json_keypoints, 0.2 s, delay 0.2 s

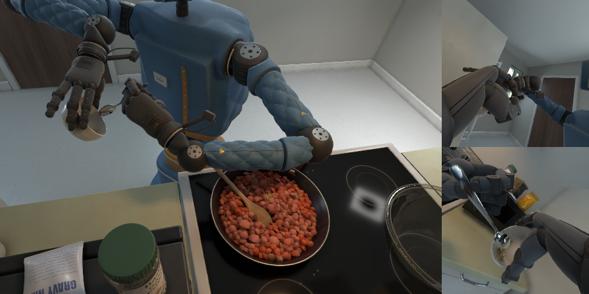R 513 53 215, 48 13 -87, 71 53 47, 96, tips 11 -14 120, 29 110 121, 6 107 127, -22 144 97. L 397 107 255, -55 -83 -9, -58 47 -66, 0, tips 17 -36 108, 24 -51 109, 6 -44 68, -13 -41 61. Camera 772 539 644, -61 -31 -73, -52 85 8
{"right": {"points": [455.0, 37.6, 318.6, 471.9, 22.7, 187.3, 553.8, 83.8, 242.1], "thumb": [11.1, -13.9, 120.1], "index": [29.5, 109.6, 121.0], "middle": [5.6, 106.8, 127.4], "ring": [-21.8, 143.9, 96.8]}, "left": {"points": [463.8, 206.6, 266.2, 391.4, 112.1, 248.3, 403.1, 102.8, 261.6], "thumb": [17.0, -35.7, 107.6], "index": [24.3, -51.2, 108.8], "middle": [5.6, -43.7, 68.5], "ring": [-13.3, -41.4, 61.3]}}

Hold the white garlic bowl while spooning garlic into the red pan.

{"right": {"points": [455.6, 37.4, 318.8, 474.3, 23.9, 188.6, 552.6, 82.4, 241.0], "thumb": [11.8, 3.4, 124.9], "index": [28.0, 98.0, 125.0], "middle": [5.6, 94.0, 128.4], "ring": [-21.6, 144.0, 96.7]}, "left": {"points": [486.3, 184.7, 241.0, 412.6, 90.4, 227.2, 424.9, 81.1, 240.8], "thumb": [18.1, -39.5, 105.1], "index": [24.3, -48.3, 107.4], "middle": [5.6, -43.7, 68.2], "ring": [-13.3, -41.4, 61.4]}}
